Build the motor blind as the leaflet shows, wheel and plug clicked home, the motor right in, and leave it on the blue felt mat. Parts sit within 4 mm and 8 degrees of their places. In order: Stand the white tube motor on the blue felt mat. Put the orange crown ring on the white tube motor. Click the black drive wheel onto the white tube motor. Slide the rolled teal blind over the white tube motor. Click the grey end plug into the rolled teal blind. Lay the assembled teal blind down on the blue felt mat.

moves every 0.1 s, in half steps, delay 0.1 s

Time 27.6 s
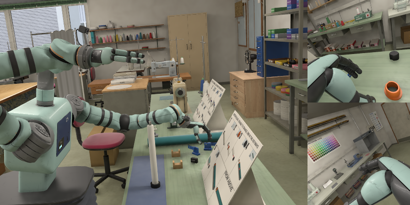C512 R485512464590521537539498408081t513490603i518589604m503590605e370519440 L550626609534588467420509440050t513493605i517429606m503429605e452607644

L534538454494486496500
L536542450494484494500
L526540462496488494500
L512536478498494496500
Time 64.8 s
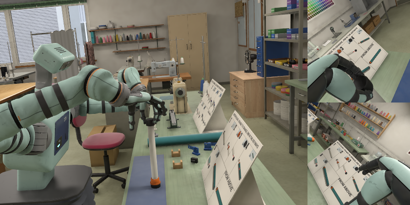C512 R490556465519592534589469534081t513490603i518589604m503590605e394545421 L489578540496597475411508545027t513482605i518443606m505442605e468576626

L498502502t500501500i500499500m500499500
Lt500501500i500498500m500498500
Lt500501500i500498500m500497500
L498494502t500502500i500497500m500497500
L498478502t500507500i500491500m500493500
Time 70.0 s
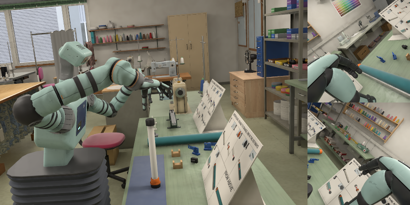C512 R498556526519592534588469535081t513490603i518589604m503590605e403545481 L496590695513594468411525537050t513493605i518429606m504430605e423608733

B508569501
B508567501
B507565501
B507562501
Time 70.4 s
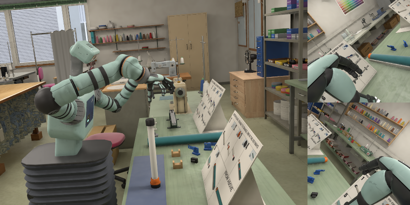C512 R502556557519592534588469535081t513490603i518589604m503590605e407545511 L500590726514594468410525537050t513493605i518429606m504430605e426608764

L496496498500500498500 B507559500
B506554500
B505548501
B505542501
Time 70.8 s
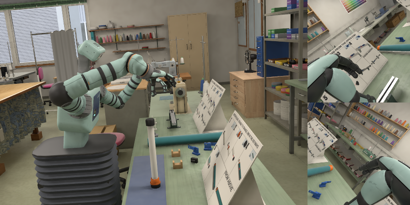C512 R505556583519592534588469535081t513490603i518589604m503590605e410545537 L503590753514594468411526536050t513493605i518429606m504430605e429609790

B505535500
B503528500
B502521500
B502513500
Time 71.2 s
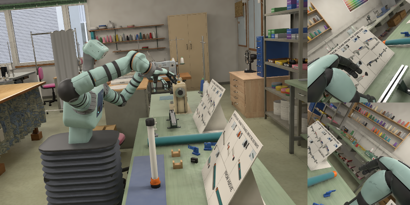C512 R507556600519592534588469535081t513490603i518589604m503590605e412545554 L504590769514594468410526536050t513493605i518429606m504430605e431609806

B501505500
hold
hold
hold
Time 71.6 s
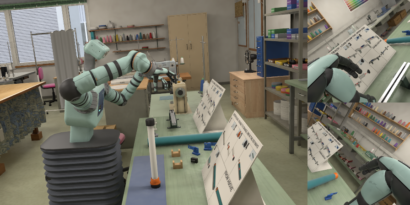C512 R508556603519592534588469535081t513490603i518589604m503590605e413545557 L505590772514594468410526536050t513493605i518429606m504430605e431609810

hold
hold
R504516516498492498500t500505501i500495501m500495500
R512536530498484496500
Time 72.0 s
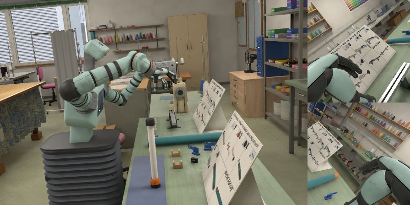C512 R508556603519592534588469535081t513490603i518589604m503590605e413545557 L505590772514594468410526536050t513493605i518429606m504430605e431609810

R520552544498476494500m500495500
R526564556496468494500t500505501i500498501m500499500
R528570562496464494500t500501500i500499500m500499500
R528570562496464494500i500499500m500499500
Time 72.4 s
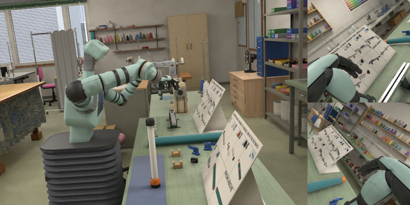C512 R512568612516592535579467551077t513495604i518584605m503585605e421548557 L505590772514594468410526536050t513493605i518429606m504430605e431609810

R528568562496466492500
R528568564496466492500
R528568564496466494500
R528568562496466494500
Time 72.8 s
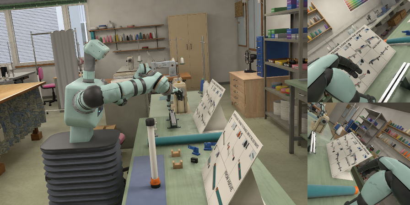C512 R519584626511593535561466572075t513495604i518583606m503584605e437555559 L505590772514594468410526536050t513493605i518429606m504430605e431609810

R528568562496466492500e578548537
R528570564494466492500
R526568564494466492500e574566550
R526568562496466492500e570574558
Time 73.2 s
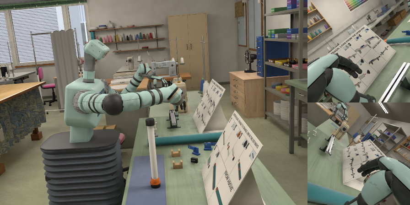C512 R526600640506594534537466586075t513495604i518583605m503584605e454566567 L505590772514594468410526536050t513493605i518429606m504430605e431609810

R528568562496466492500e566576570
R528566560496468492500e560566576
R522556552496472494500e550550572
R516542540496478494500e536542562
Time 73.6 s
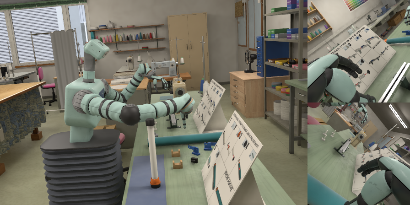C512 R532616654502595533511467594075t513495604i518583605m503584605e468582581 L505590772514594468410526536050t513493605i518429606m504430605e431609810

R508520520e518526538
R500504504498498498500e506510516
hold
hold
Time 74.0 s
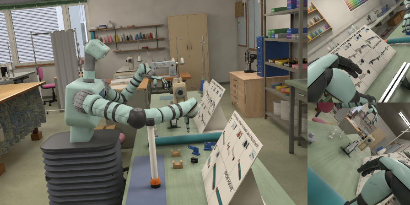C512 R535622659500595531501469595075t513495604i518583605m503584605e473588589 L505590772514594468410526536050t513493605i518429606m504430605e431609810

hold
hold
R500496498
R500496496
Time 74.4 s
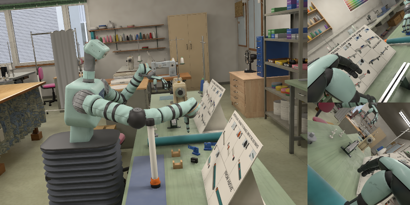C512 R535622659501595530501470595075t513495604i518583605m503584605e473588589 L505590772514594468410526536050t513493605i518429606m504430605e431609810

hold
hold
R498518500
R498540500502498500500
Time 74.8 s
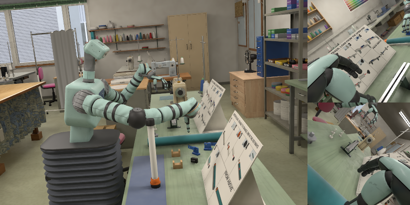C512 R535622659501595531501469595075t513495604i518583605m503584605e473588589 L505590772514594468410526536050t513493605i518429606m504430605e431609810

R498552500
R498556500500498500500
R496548500500498500500
R496536500
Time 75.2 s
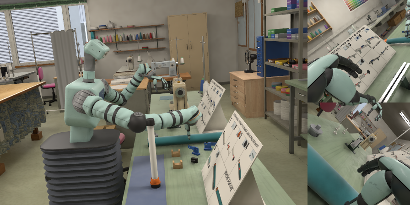C512 R535633659500595531500469595075t513495604i518583605m503584605e473594592 L505590772514594468410526536050t513493605i518429606m504430605e431609810

R496526500
R498516498
R498506498
R498500500
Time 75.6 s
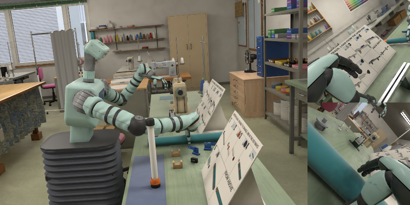C512 R535640659500595531499469595075t513495604i518583605m503584605e472598594 L505590772514594468410526536050t513493605i518429606m504430605e431609810

hold
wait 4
R496496498
hold
hold
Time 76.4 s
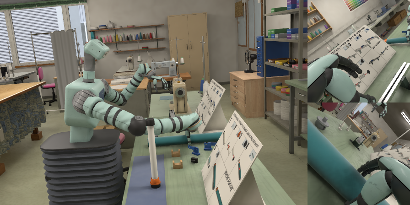C512 R535640659500595531499469595075t513495604i518583605m503584605e472598594 L505590772514594468410526536050t513493605i518429606m504430605e431609810

R498498500t500503500i500498500m500497500
R498500500t500506500i500496500m500495500
Ri500496500m500495500
Rt500505500i500496500m500495500
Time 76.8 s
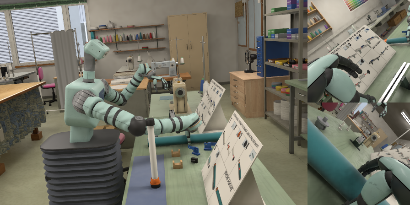C512 R535641660500595531499469595068t513499604i518580606m504580605e472598594 L505590772514594468410526536050t513493605i518429606m504430605e431609810

Rt500505500i500496500m500495500
Rt500505500i500496500m500495500
Rt500505500i500496500m500495500
Rt500505500i500496500m500495500
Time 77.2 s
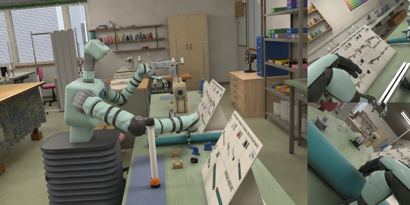C512 R535641660500595531499469595057t513505604i518575606m504575605e472598594 L505590772514594468410526536050t513493605i518429606m504430605e431609810

Rt500505500i500496500m500495500
Rt500505500i500496500m500495500
Rt500499500i500496500m500495500
Ri500496500m500495500
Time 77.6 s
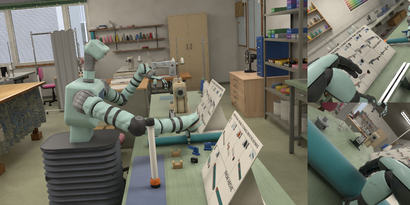C512 R535641659500595531499469595049t513508604i518571606m504569605e472598594 L505590772514594468410526536050t513493605i518429606m504430605e431609810

Ri500495500m500501500
Ri500495500m500501500
Rt500501500i500500499m500499500
Rt500511499i500495499m500495499
Rt501520497i500489498m500492498
Rt501526496i500484498m500491498
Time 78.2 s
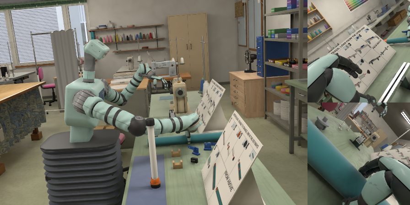C512 R535641660500595531499469595046t513509604i518567605m504567605e472598594 L505590772514594468410526536050t513493605i518429606m504430605e431609810

R496492498m500491498
R490472498t501525495i499482497m500489498
R484450500500500502500e502472482
R478432498498500508500t502526495i499483497
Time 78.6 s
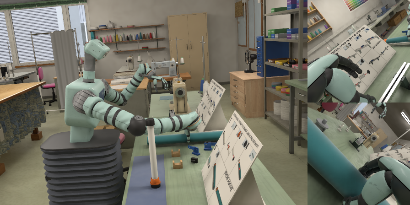C512 R534638660500595531499469595044t513510604i518566605m503566605e472597593 L505590772514594468410526536050t513493605i518429606m504430605e431609810

R476420498500500514500
R478416498500500524500e510468502
R482420500500500532500e516480518
R484422500500500536500e518484526
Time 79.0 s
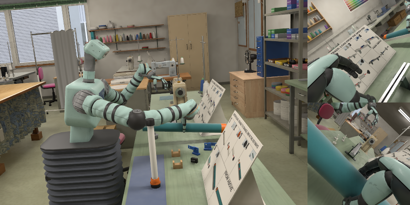C512 R529621659487594530504470595044t513509604i517565605m503566605e472589589 L505590772514594468411526536050t513493605i518429606m504430605e431609810

R484422500500500538500e520484528
R482422498500500540500e520484530
R482424498500500540500e518488532
R482422500500498538500e518498542
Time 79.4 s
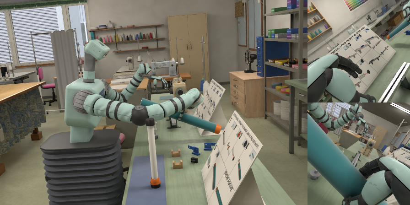C512 R525605659460587530512472595044t513509604i517565605m503566605e476586593 L505590772514594468410526536050t513493605i518429606m504430605e431609810

R482422500502500538500e518518552
R486426500502504536500e514526554
R490430498504510532500e512524548
R496432498508518526500e506516528
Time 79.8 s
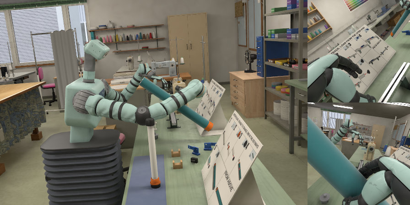C512 R521589659439573533522476595044t512509604i517565605m503566605e479588602 L505590772514594468410526536050t513493605i518429606m504430605e431609810

R502432496512524524500e500504506
R504432496514526522500
R504432496514528520500
R504432496514530518500
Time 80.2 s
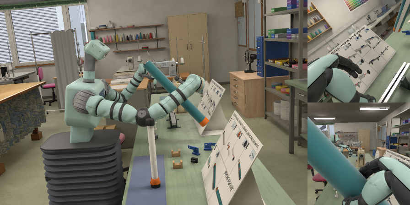C512 R522574660435558550543473586044t512509604i517565605m503566605e479590604 L505590772514594468410526536050t513493605i518429606m504430605e431609810

R504434496514530518500
R504434496514530520500
R504434496514530520500
R504432496514530518500
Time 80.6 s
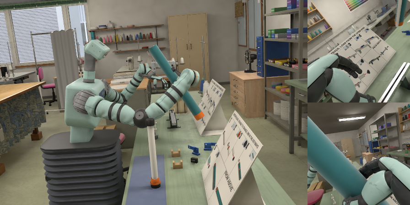C512 R524560660442543569565474571044t512509604i517565605m503566605e477591599 L505590772514594468410526536050t513493605i518429606m504430605e431609810

R504434498514530518500
R504434498514530518500
R502434498514530518500
R502432498514530518500
